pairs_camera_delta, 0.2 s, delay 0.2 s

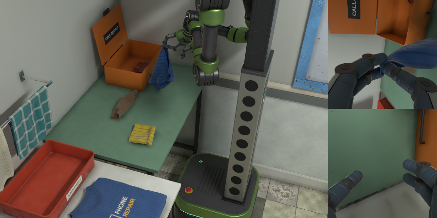R 149 -292 2486, -45 60 66, -83 -56 -5, 60, tips 0 -39 145, 12 38 147, -12 38 147. L 10 -343 2237, -79 25 55, 50 78 36, 0, tips 0 5 142, 12 -2 146, -12 -3 143. Base. Camera 1401, 1 -80 -60

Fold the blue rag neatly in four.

R: position x=+0 y=+0 z=+0 grip=-1 thumb thumb_x=+0 thumb_y=+0 thumb_z=+0 index index_x=+0 index_y=+0 index_z=+0 middle middle_x=+0 middle_y=+0 middle_z=+0 | L: position x=+3 y=-2 z=+4 rotation rx=+1.1 ry=-4.0 rz=-0.2 thumb thumb_x=+0 thumb_y=-13 thumb_z=-7 index index_x=+0 index_y=+15 index_z=-8 middle middle_x=+0 middle_y=+6 middle_z=-3
